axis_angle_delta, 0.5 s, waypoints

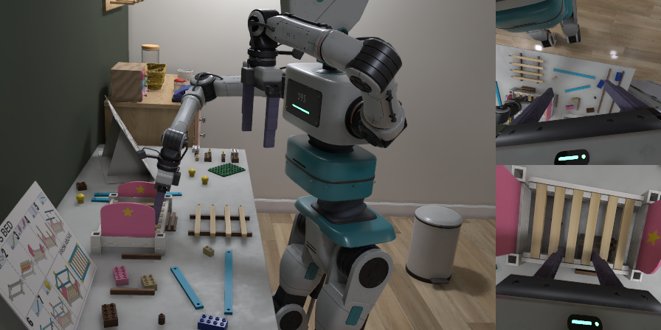R 506 -220 50, 20 -6 -98, -31 -95 0, 70. L 340 152 417, 0 0 -100, 0 100 0, 128. Base. Camera 840 1293 772, -37 -87 -33, -93 37 6

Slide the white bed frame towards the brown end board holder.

right position: -3.1 0.9 -0.2; rotation: -0.33 0.93 0.17 0.5
base: 0.0 0.0 0.0
